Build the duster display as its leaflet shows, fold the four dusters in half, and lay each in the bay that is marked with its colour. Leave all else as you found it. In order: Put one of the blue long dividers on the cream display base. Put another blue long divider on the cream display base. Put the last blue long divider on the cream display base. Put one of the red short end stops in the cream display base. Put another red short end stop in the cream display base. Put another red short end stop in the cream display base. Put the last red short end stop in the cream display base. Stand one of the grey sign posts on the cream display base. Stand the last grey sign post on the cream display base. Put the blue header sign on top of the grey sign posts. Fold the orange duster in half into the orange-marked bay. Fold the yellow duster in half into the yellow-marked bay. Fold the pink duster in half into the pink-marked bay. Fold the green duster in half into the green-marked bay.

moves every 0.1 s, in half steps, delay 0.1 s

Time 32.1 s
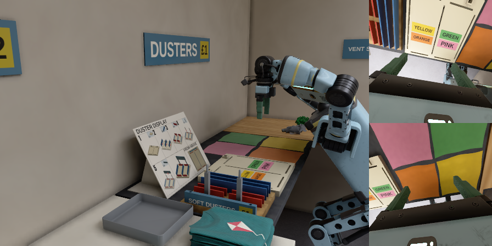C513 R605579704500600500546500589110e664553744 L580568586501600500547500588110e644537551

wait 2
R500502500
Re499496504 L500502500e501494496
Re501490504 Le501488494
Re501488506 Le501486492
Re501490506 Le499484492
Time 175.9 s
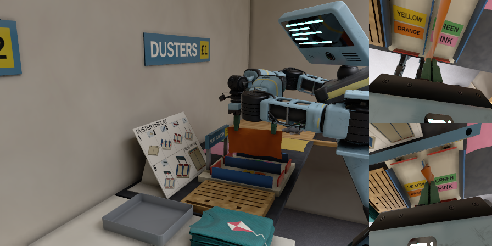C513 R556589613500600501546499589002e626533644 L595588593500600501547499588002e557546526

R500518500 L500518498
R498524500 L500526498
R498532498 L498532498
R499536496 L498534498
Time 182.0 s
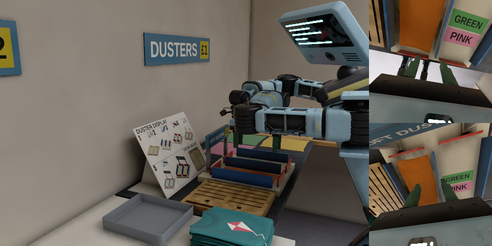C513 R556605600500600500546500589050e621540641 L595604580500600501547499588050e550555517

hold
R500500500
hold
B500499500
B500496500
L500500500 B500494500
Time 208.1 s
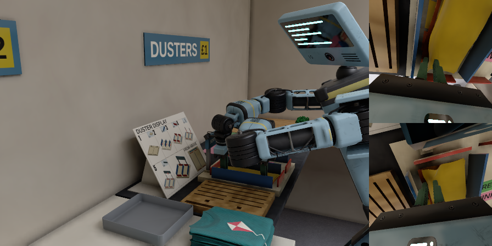C513 R539626582507599515545483587014e599553611 L578625561508598515546483587014e541571482

R500458500 L500460500
R504454503500500498536 L502452502500500500536
R509448511498500500500 L509448511498500502500e495464522
R517452521496500501500 L519450521496500501500
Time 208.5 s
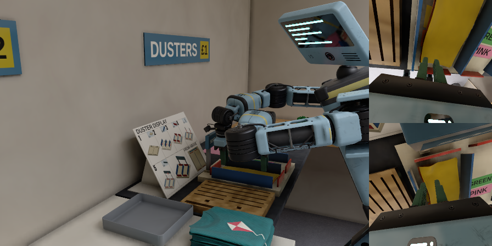C513 R540616582508599515545483588037e600547614 L579615561507599515546483587029e540565485

R530462532492500503500 L530462532494500503500
R537474539489500505500 L535474539491500505500
R538482544489502505500 L538480544489500505500
R539484542489502505500 L538482544489500505500
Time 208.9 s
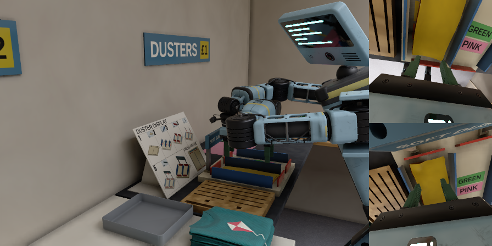C513 R547609591504600508546491588050e608543628 L586608569504600509547490588050e543560500

R537484539492500503500 L537484539491502505500
R533486535492500503500 L533484535493500505500
R526488528494500503500 L526486530493500505500
R521490523494500501500 L521490525
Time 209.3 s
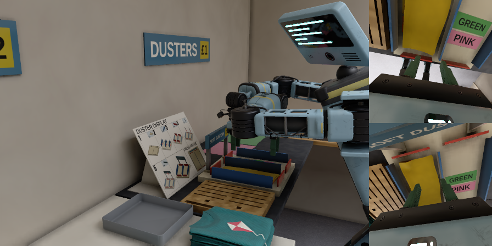C513 R554606598501600502546498589050e617542640 L593605577500600502547498588050e548557513

R514494516496500501500 L514494516498500502500
R507498509 L507496509498500502500
hold
L502500500
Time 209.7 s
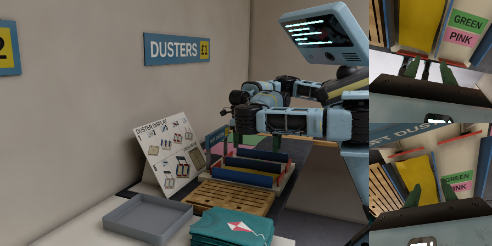C513 R556605601500600500546500589050e620542643 L595604580499600500547500588050e551556517

R500500500
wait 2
B501497500
B502492500
B503486500
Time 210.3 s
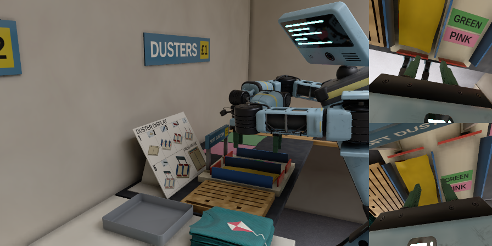C513 R556605601500600501546500589050e620542645 L596604580499600501547500588050e551556519

B504481500
B505476500
B505472499
B506469499
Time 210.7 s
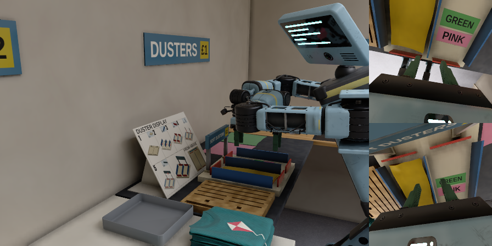C513 R559605610500600500546500589050e623542654 L598604589500600501547500588050e554556529

B507467500
B507465500
B507465500
B507465499
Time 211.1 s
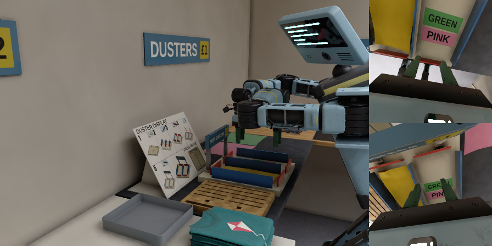C513 R563605625500600500546500589050e627542669 L602604604500600501548500588050e558556544

B507466499
B507469500
B506472500
B505476500
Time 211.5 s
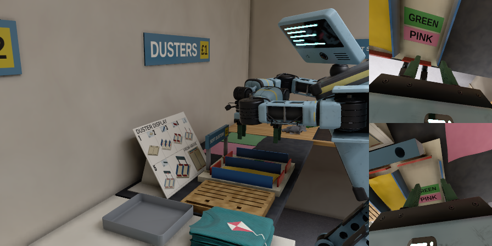C513 R567605640500600500547500588050e631542683 L607604619499600500548500588050e562556558

B504480500
B503485500
B502491500
L498500498 B501496500
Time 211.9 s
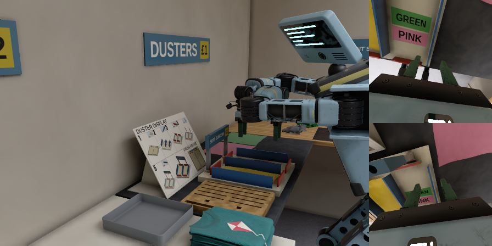C513 R570605648500600500547500588050e633542690 L609604627499600500548500588050e564556564

B503496500
B508490500
B514483500
R499502508498500500500 B519476499
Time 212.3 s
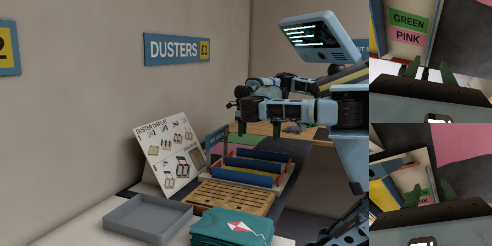C513 R569604651500600501547499589050e632542695 L608604630499600501548499588050e563556569

R499502506 B523471499
B525468500
B525468500
B524470500
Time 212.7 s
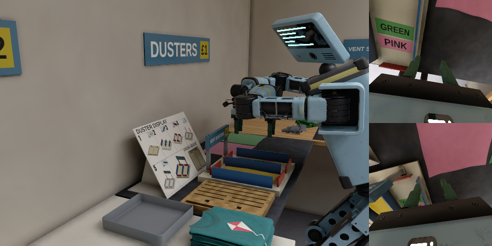C513 R566605668500600500547500588050e629542712 L605604647499600501548500588050e559556586

B522473500
B518478500
B513484500
B507492500
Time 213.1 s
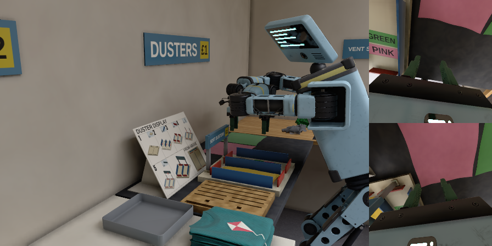C513 R563605683500600500547500588050e627542725 L602604661500600500548500588050e557556599

hold
hold
hold
hold
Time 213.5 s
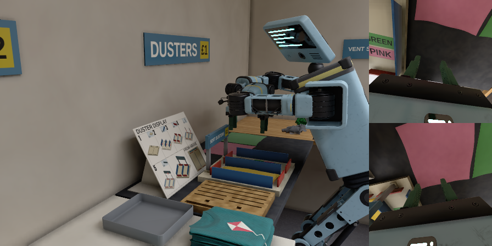C513 R563604683500600500547500588050e626542725 L602604662499600501548500588050e557556600

hold
hold
hold
R498502502 L498502502
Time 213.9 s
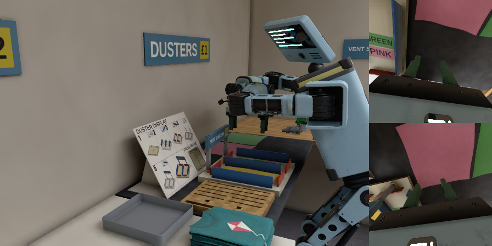C513 R563605683500600500547500588050e626542726 L602604662499600501548500588050e557556600

R495504505 L495504505
R490510511 L492510511
R488514514 L488514514
R483518520 L481518518
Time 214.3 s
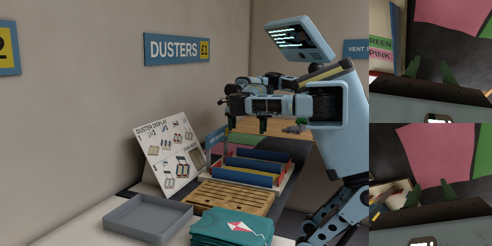C513 R561607686500600500547500588050e626543725 L600606664500600501548500588050e557557600

R476520525 L477522523
R472526530 L474526531
R469530536 L471530536
R466532540 L466534538
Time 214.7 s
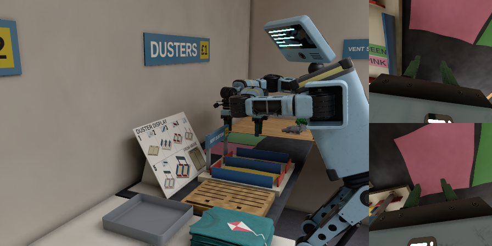C513 R555612692501600500547500588050e624547724 L594611671500600500548500588050e559560602

R464534541 L462536539
R462536541502502502500 L464536539
R462536539 L464536541
R464536541 L464538541
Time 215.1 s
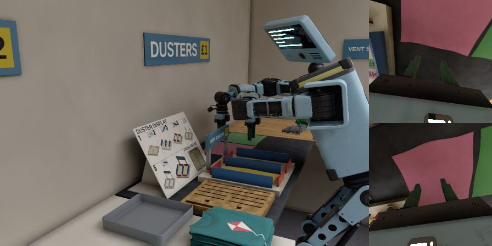C513 R547620701500600500548500588050e620552720 L586619680500600500548500588050e562563606

R464538539 L466540538
R469542532 L472544530
R477544523 L478546525e520514517
R486544516 L488544516
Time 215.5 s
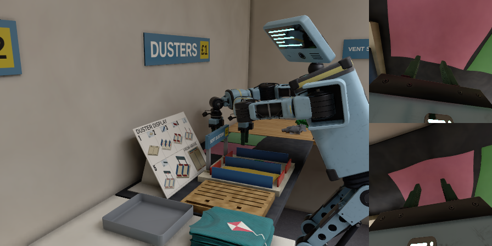C513 R541630708501600500548500588050e616559713 L580629687500600500548500588050e567567611

R491540509 L493540507
R495534503 L498534502
R498524502 L498526500
R500518500500500502500 L498518502
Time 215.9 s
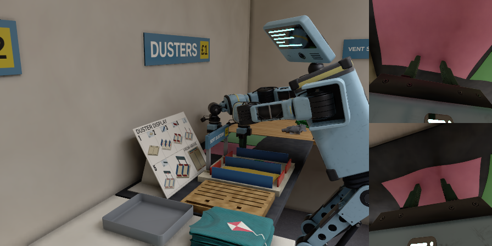C513 R540637710501600500548500588050e614564710 L579637688500600501548500588050e569571612

R500510500 L500510500
R500504500 L502504500
hold
hold
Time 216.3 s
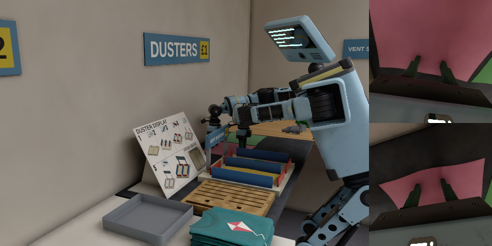C513 R540639710500600500548500588050e614564710 L579638688500600501548500588050e570572612

hold
R500502500
hold
R500502500
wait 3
R500502500
R500506502
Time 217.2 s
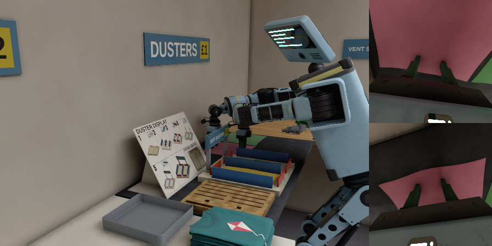C513 R540639709500600500548500588050e614565710 L579638688500600501548500588050e570572612

hold
hold
R500506500500500500491 L500502500500500498490
L502502500500500498490
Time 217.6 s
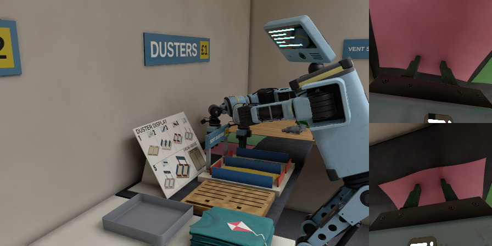C513 R540639710500600500548500588045e614565709 L579638688500600501548499588048e570572612

L502502500500500500494
L500502500500500500503
L500502500
R500506500500500500495 L500502500500500500492
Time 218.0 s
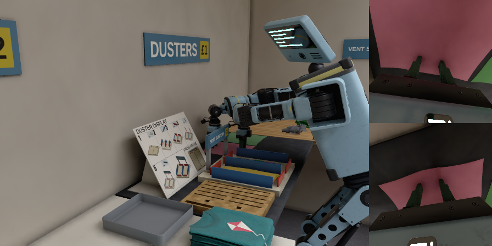C513 R540639710500600500548500588042e614565709 L579638688500600501548499588043e570572612

hold
hold
hold
R500506500500500500492 L500502500498498500495
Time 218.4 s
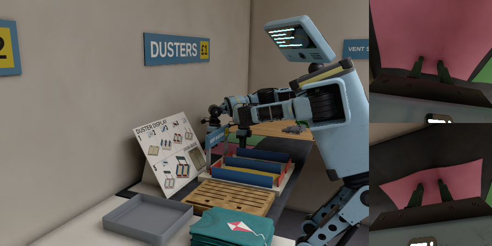C513 R540639710500600500548500588038e614565709 L579638688500600501548499588035e570572612

hold
L500502500500500500500
hold
R500506500500500500494 L500502500500500500493
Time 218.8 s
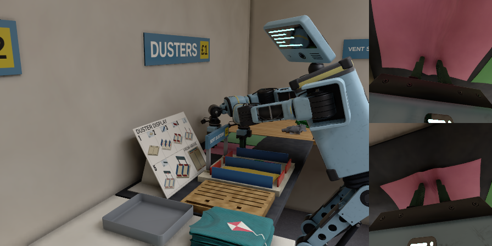C513 R540639710500600500548500588030e614565709 L579638688500600501547500588031e570572612

hold
hold
hold
R500506500500500500493 L498502500500500498494
hold
